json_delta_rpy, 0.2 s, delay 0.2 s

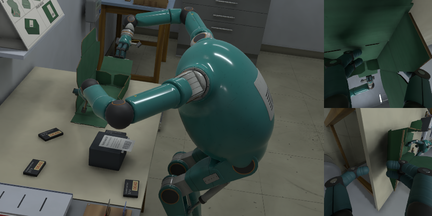R 498 -247 66, -4 73 -69, -6 68 73, 34, tips 0 -27 130, 12 24 130, -12 24 130. L 519 111 37, 30 -74 -60, 95 16 27, 72, tips 0 45 146, 12 -44 147, -12 -44 147. Base. Camera -104 1819 972, 15 -87 -46, -97 -23 11

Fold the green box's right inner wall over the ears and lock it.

{"right": {"position": {"x": -0.3, "y": -3.8, "z": -11.7}, "rotation": {"roll": 0.5, "pitch": 0.2, "yaw": 0.1}, "grip": 0.28, "index": {"index_x": 0.0, "index_y": 0.9, "index_z": 0.6}}, "left": {"grip": 0.61}}
